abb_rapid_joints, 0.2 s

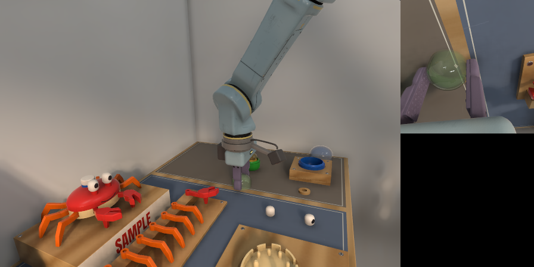R joints 8 33 -7 110 -4 44 -30, 527 -108 18, 0 0 -100, 0 100 0, 46. Torso joints 395. Camera 347 394 303, 45 -84 -29, -89 -46 -6
MoveAbsJ [7.7,33.4,-7.3,109.7,-4.5,43.6,-30.4], vmax, fine, tool0;
g_MoveTo 46.1;
Set_torso [395.4];

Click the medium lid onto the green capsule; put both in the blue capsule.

g_MoveTo 38.7;
